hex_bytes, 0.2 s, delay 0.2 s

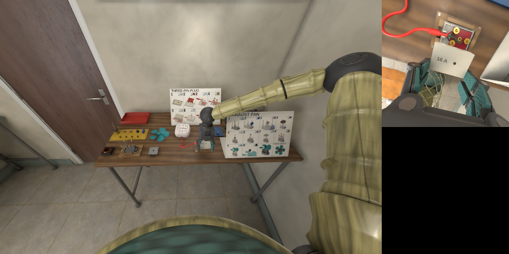R 91 617 516, 1 100 -10, 100 -1 4, 71. Camera 709, 0 66 75, 100 0 0

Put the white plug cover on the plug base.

80080080080080080076A
